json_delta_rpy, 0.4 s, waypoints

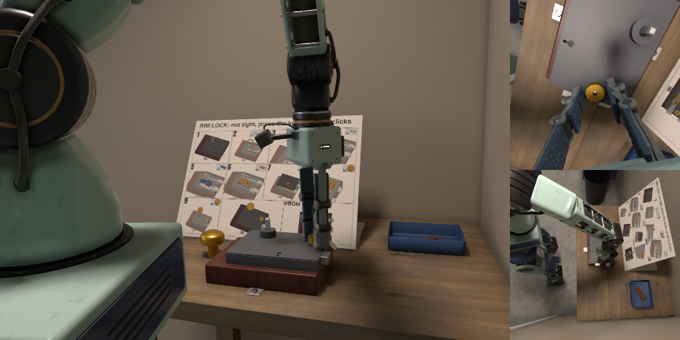R 387 -239 79, 0 0 -100, 91 41 0, 35. Base. Camera -299 -247 304, 97 15 -16, 15 -99 -5

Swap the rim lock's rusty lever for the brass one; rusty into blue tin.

{"arm": {"position": {"x": 0.2, "y": -0.1, "z": 0.3}, "rotation": {"roll": 0.2, "pitch": -0.1, "yaw": 0.6}, "grip": 0.10}, "base": {"forward": 0.0, "left": 0.2, "turn_left": 0.0}}
